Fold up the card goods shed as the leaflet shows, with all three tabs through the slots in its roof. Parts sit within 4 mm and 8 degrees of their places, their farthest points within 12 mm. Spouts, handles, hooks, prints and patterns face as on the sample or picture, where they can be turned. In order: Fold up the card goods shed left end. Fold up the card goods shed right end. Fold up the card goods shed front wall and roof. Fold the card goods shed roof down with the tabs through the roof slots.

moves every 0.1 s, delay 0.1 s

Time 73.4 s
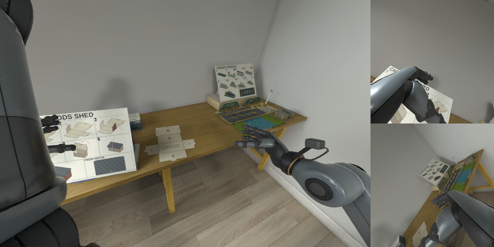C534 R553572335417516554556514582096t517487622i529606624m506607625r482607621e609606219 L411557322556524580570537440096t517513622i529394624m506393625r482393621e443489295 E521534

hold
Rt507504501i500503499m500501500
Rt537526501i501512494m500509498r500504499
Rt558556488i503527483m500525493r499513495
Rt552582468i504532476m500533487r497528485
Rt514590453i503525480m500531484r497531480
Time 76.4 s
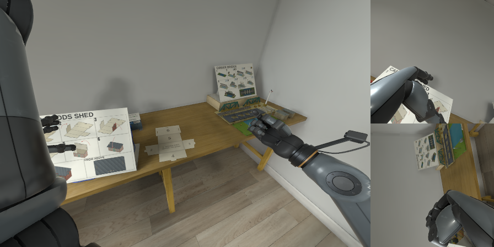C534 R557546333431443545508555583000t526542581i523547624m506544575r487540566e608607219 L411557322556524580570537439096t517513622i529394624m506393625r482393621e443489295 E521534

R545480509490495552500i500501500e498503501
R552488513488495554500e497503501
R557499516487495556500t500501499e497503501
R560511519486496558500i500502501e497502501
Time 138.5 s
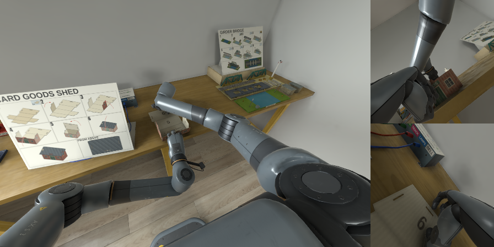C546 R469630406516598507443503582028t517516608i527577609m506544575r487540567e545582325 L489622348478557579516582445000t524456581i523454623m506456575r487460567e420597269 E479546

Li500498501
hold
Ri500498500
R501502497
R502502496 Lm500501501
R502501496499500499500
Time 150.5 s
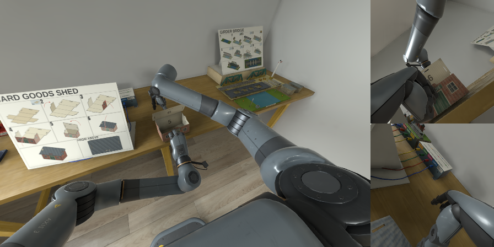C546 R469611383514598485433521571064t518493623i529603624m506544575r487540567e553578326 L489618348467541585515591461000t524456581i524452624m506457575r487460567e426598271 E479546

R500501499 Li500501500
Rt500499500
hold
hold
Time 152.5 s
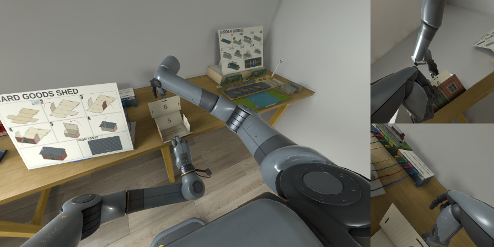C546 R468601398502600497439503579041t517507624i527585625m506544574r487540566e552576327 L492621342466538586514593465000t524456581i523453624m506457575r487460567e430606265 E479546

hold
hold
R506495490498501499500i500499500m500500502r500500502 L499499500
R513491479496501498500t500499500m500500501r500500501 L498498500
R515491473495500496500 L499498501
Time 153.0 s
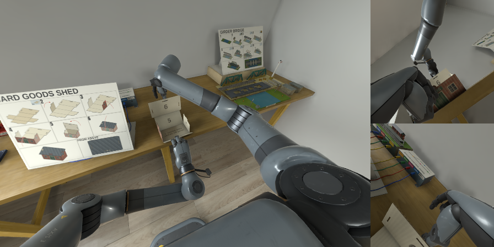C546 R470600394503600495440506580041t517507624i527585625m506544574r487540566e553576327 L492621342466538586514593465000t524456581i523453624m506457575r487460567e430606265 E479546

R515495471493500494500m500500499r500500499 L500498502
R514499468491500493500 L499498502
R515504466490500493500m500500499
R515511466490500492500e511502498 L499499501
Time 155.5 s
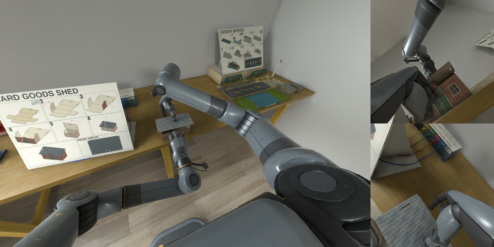C546 R483609367527590464446545571041t517507624i527585625m506544573r487540565e560579325 L489618347466538586514593465000t524456581i524452624m506456575r487460567e427604266 E479546

R499501503 Li500501500
hold
hold
hold
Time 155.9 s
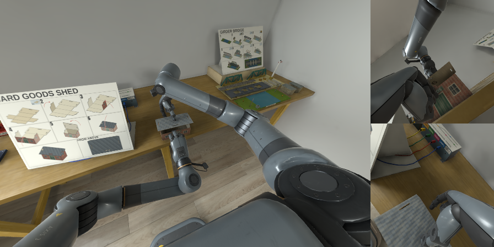C546 R483610368527590464446544572041t517507624i527585625m506544573r487540565e559579325 L489618347466538586514593465000t524456581i523453624m506456575r487460567e427604266 E479546

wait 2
R500500500502500501500
R500500499505500502500 L500500501
R501500498507500502500 L500500502
R501500498508500503500 Li500501500
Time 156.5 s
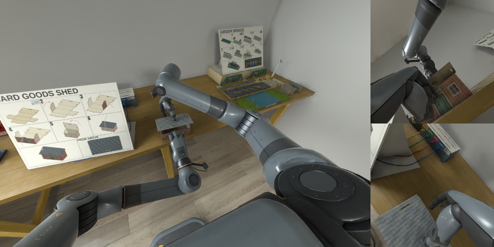C546 R482610368525591468445541573041t517507624i527585625m506544573r487540565e561579325 L489618347466538586514593465000t524456581i523453624m506456575r487460567e427604266 E479546

R501501499509500503500
R500501499509500503500
R500501498508500503500 L499500500
R500500498508500503500
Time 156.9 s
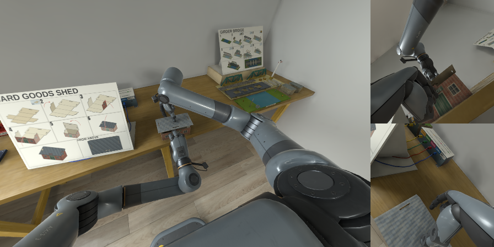C546 R483610368522596480444529578041t517507624i527585625m506544573r487540565e565581323 L489618347466538586514593465000t524456581i523453624m506456575r487460567e427604266 E479546

Li500499500
Li500499500
Li500499500
hold
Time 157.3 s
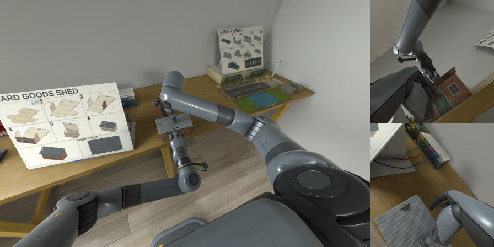C546 R482610368519597487443522579041t517507624i527585625m506544573r487540565e568583322 L489618347466538586514593465000t524456581i523453624m506456575r487460567e427604266 E479546

hold
R501501499503500501500 L500500501
R501501499506500502500 L500500502i500498501
hold
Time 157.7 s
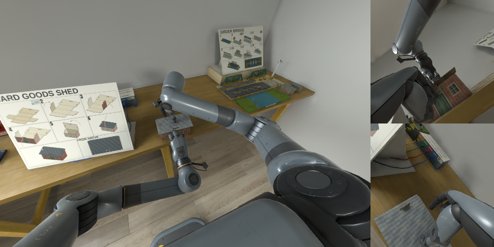C546 R483610368518598489443519580041t517507624i527585625m506544573r487540565e568583322 L489618348466538586514593465000t524456581i523453624m506456575r487460567e427604266 E479546

R500500499502500501500t501500500 L499500502
Rt501500500 Li500499500
L499500502
L500500502i500501500
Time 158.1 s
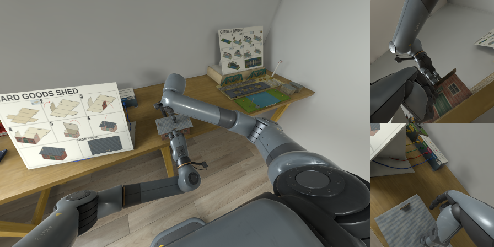C546 R483610368517598492443516580040t517507624i527585625m506544573r487540565e570583321 L489618348466538586514593465000t524456581i524452624m506456575r487460567e427604266 E479546

Ri500499500 L500500502i500499500
L499500502i500499500
L499500502i500499500
R500501500501500500500 L499500502
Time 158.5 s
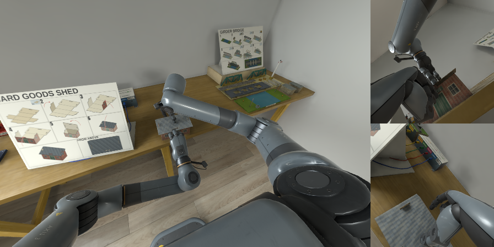C546 R483610368517598492443516580039t517508624i527584625m506544573r487540565e570583321 L488618349466538586514593465000t524456581i523453623m506456575r487460567e427603267 E479546

Rt500499500 Li500501500
hold
Ri500499500
Rt500499500
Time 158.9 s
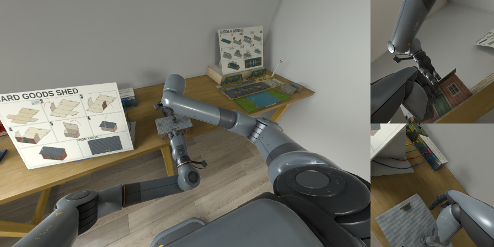C546 R483610368517598493443516581039t517508624i527583625m506544573r487540565e570584321 L488618349466538586514593465000t524456581i523454623m506456575r487460567e427603267 E479546

Li500499500
Rt499500500i500501500m500500502r500500501
R500500500501500501500t499500500 L500500500i500499500
R500500500502500501500 L500500499
R500501500504500501500t501500500r500500501 L501500498i500498501
R501502499506500502500 L501500496i500502500
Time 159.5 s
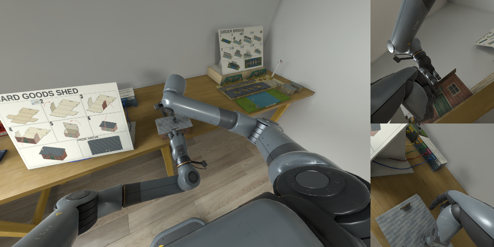C546 R483610368516598494443514581039t516508624i527584625m506544575r487540566e570584320 L488618349466538586514593465000t524456581i523453623m506456575r487460567e427603267 E479546

R501502499507500503500 L502500495
R501502499507500503500 L502500495i500501500
L502500497
R500503500502500500500
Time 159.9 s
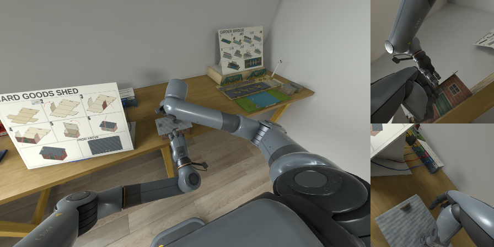C546 R483610368513599503443505582039t517508624i527584625m506544575r487540567e573585319 L489618347466537586514593465000t524456581i523454624m506456575r487460567e427604266 E479546

R500503500501500500500t500501500
Li500501500
R500502500t501497500i501504500 L499500499500502500500
R500500501t501490500i501509500 L498499495498507499500
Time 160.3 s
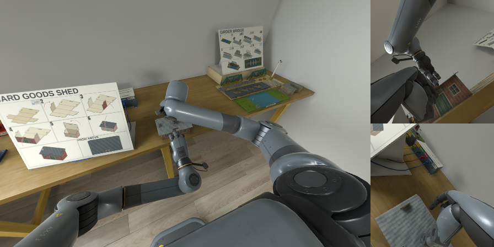C546 R483610368513599505443504582039t516508623i527584625m506544575r487540567e574585319 L489618347466537586514593465000t524456581i524452624m506456575r487460567e427604266 E479546

R500497502t501483500i501514500 L495497491496512498500e471488497
R499488503502500501500t501478497i501516499 L492493487492512498500
R499478504503500501500t500482496i501512499 L490489484488511497500
R502468506506500502500t500493498i501507498 L485483480486510497500
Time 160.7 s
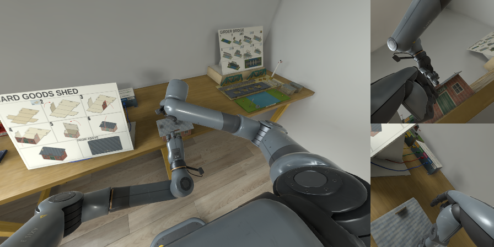C546 R483608368512599505443503582062t517492623i528599625m506544575r487540567e573585319 L488617343479544587510590457000t524456581i523453624m506456575r487460567e417600264 E479546

R508461510510500503500t499500500i500502499 L477479479485509498500
R518462512513500504500 L470475481484508498500e452469479
R524467513513500505500 L468474485485508499500
R518480509508500503500 L480482491491505500500
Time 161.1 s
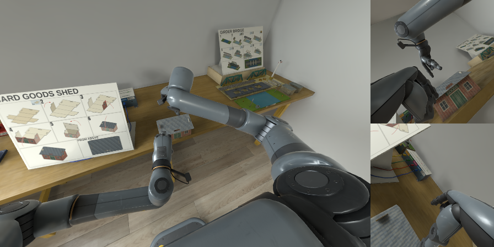C546 R486593373508598519443489581070t517486621i529601625m506544575r487540567e577581319 L479609335493563577506577437000t524456581i523453624m506456575r487460567e398591257 E479546

R507493503503500501500 L494493496497502500500
hold
hold
hold
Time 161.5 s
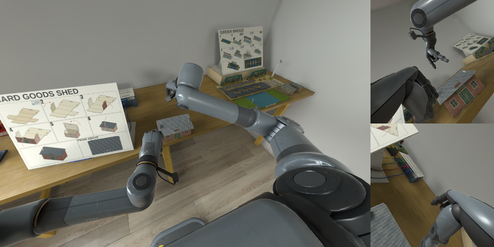C546 R490588376505596526443481580069t517487622i529601625m506544575r487540567e582580317 L474604332497569572503572431000t524456581i523453624m506456575r487460567e390584252 E479546

hold
hold
hold
hold
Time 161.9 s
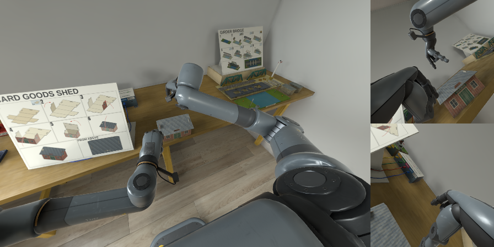C546 R490588376506596526443482580069t517487622i529601625m506544575r487540567e582580318 L474604332497569572503572431000t524456581i523453624m506456575r487460567e390584252 E479546

hold
L500500500
hold
hold
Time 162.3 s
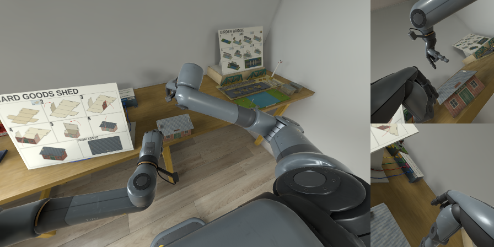C546 R490588376506596526443482580069t517487622i529601625m506544575r487540567e582580318 L474604332497569572503572431000t524456581i523453624m506456575r487460567e391584252 E479546

hold
hold
hold
hold
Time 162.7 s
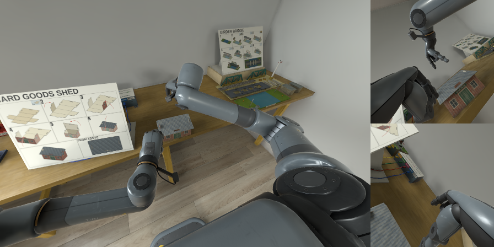C546 R490588376506596526443482580069t517487622i529601625m506544575r487540567e582580318 L474604332497569572503572431000t524456581i523453624m506456575r487460567e391584252 E479546

done
